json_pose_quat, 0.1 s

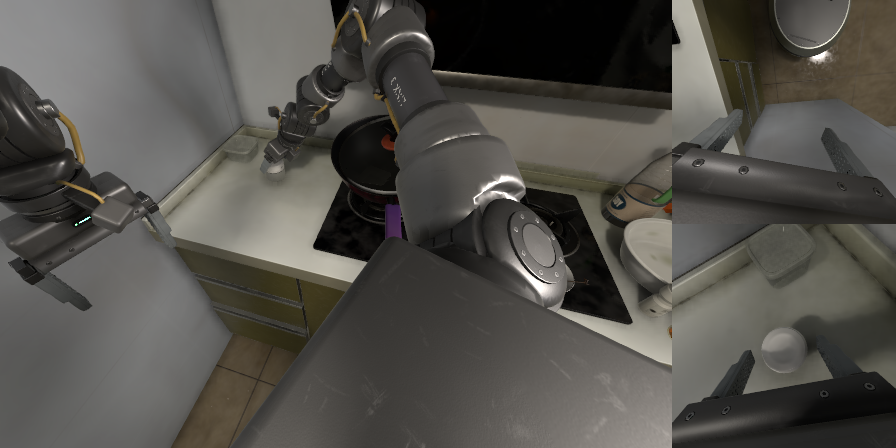R 665 -550 60, 59 0 -81, 0 -100 0, 86. L 452 -76 237, 0 0 -100, 0 100 0, 110. Camera 97 -66 552, 39 -56 -73, -82 -57 0
{"right": {"position": [0.665, -0.550, 0.060], "rotation": [0.002, -0.951, -0.001, -0.308], "gripper": 0.086}, "left": {"position": [0.452, -0.076, 0.237], "rotation": [0.000, 0.000, -1.000, -0.001], "gripper": 0.110}}

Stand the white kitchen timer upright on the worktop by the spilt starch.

{"right": {"position": [0.670, -0.549, 0.055], "rotation": [0.001, -0.951, -0.001, -0.310]}, "left": {"position": [0.451, -0.076, 0.238]}}
